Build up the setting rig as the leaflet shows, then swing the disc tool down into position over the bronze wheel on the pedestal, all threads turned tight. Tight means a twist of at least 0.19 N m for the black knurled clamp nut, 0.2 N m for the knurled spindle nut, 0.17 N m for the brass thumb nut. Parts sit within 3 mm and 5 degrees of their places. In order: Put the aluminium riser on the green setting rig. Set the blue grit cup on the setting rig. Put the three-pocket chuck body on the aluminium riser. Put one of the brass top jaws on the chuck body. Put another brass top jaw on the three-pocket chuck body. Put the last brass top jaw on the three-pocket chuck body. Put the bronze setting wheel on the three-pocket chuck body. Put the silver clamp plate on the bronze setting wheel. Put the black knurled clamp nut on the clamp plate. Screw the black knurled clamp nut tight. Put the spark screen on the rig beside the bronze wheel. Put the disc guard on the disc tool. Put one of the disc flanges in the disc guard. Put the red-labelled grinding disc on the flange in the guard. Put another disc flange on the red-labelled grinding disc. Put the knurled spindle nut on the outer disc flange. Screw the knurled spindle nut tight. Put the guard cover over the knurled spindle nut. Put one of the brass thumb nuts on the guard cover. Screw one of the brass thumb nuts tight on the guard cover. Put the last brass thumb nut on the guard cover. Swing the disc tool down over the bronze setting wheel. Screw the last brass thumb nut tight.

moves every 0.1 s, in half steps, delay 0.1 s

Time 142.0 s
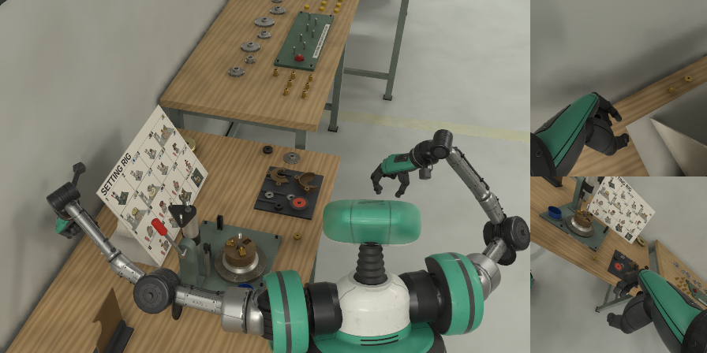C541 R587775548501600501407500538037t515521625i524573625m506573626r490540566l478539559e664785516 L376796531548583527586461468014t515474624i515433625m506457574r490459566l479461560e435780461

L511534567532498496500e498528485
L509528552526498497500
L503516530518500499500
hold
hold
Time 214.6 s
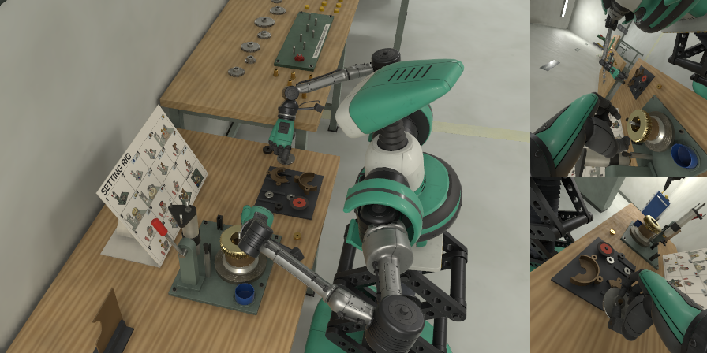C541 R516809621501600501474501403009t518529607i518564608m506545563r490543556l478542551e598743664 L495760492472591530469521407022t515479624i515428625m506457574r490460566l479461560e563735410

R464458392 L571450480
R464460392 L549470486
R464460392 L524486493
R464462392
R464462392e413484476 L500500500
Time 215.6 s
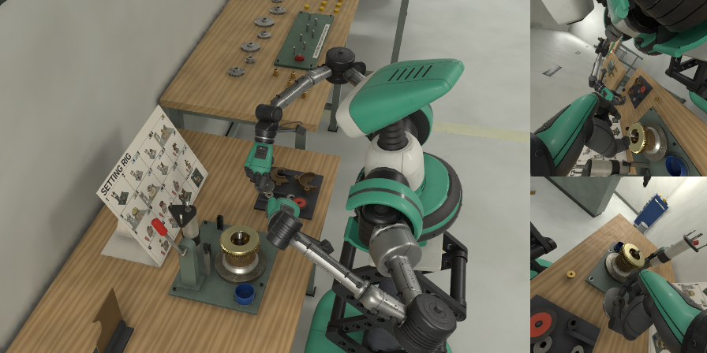C541 R497790566500600501474501403009t518529607i518564608m506545563r490543556l478542551e557737653 L507751488473591530469521407022t515479624i515428625m506457574r490460566l479461560e577735411

R464464392
R464462392
R464462392
R463464394e440476415
R465468398e447478411
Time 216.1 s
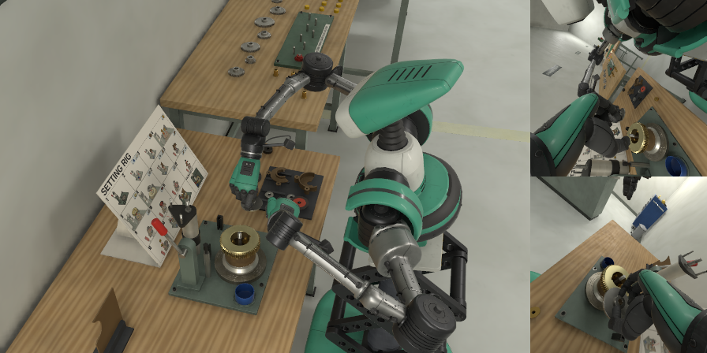C541 R487781539500600502474502403009t518529607i518564608m506545563r490543556l478542551e537731635 L507751488473591530469521407022t515479624i515428625m506457574r490460566l479461560e577735411

R468474408e457484416
R473480421498500501500e467490427
R479488447 Le497508499
R489494476
hold
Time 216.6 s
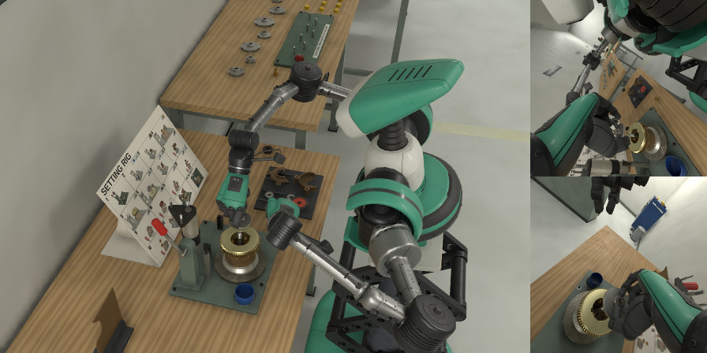C541 R480776519500600502474501403009t518529607i518564608m506545563r490543556l478542551e527728615 L507751488473591530469522407022t515479624i515428625m506457574r490460566l479461560e577735411

hold
hold
hold
hold
L499500498
hold
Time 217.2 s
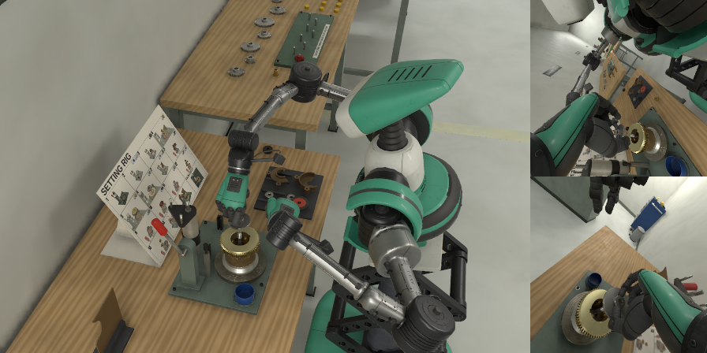C541 R480776519499600501474501403009t518529607i518564608m506545563r490543556l478542551e527728614 L507751488473591530469522407022t515479624i515428625m506457574r490460566l479461560e577736411

L499500498
L500500500
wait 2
R500516500
R498532501
R498544501
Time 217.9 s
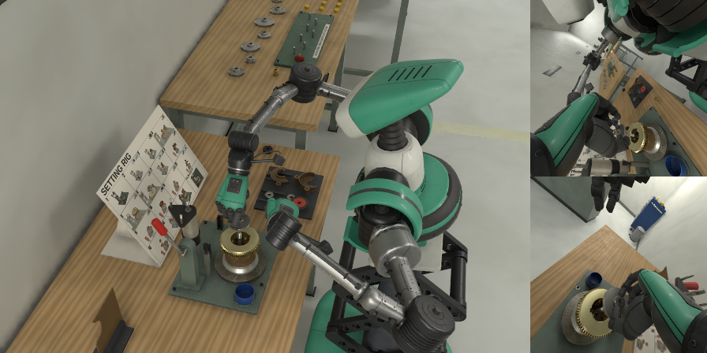C541 R480778519499600501474501403009t518529607i518564608m506545563r490543556l478542551e527728614 L507752488473591530469522407022t515479624i515428625m506457574r490460566l479461560e577736411

R498540501
R500532500
R502520499
R502514499
R502512499
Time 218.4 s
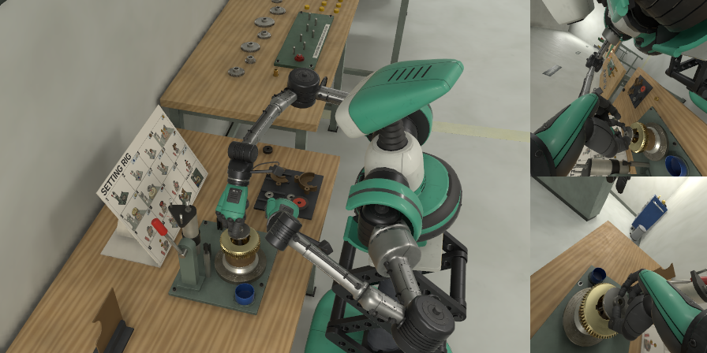C541 R480787519499600501474501403009t518529607i518564608m506545563r490543556l478542551e526733614 L507752488473591530469522407022t515479624i515428625m506457574r490460566l479461560e577736411

R500510500
R500510500e499498498
R500510500
hold
hold
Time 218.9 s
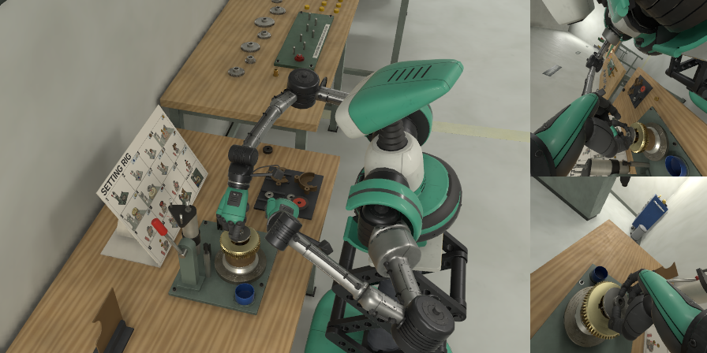C541 R480789519499600501474501403009t518529607i518563608m506545563r490543556l478542551e526733615 L507752488473591530469522407022t515479624i515428625m506457574r490460566l479461560e577736411

R500510500
R500520500
R500522500
R500516500
R500510500
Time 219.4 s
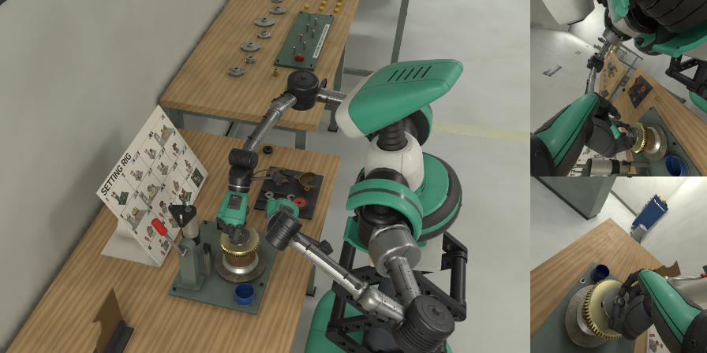C541 R480793519499600501474501403009t518529607i518563608m506545563r490543556l478542551e526735615 L507752488473591530469522407022t515479624i515428625m506457574r490460566l479461560e577736411

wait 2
Rt500505498i501494498
Rt500500501i500499500
Rt500499500i500501500
Rt500498500i500502500
Rt500497500i500503500
Rt500497500i500503500
Rt499494500i499507500m500499504r500499504l500499503
